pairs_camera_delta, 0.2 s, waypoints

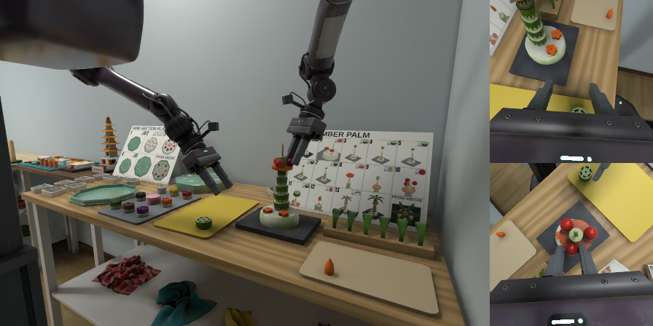R 135 -9 736, -39 92 0, -39 -16 91, 25. L -62 66 717, 60 79 -11, -38 16 -91, 61. Base. Camera 1095, 0 -98 -18

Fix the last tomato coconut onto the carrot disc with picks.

R: position x=+0 y=+0 z=+0 rotation rx=+0.1 ry=+0.1 rz=-0.1 grip=+11 | L: position x=+0 y=+0 z=+0 | base forward=+0 left=+0 turn_left=+0.0
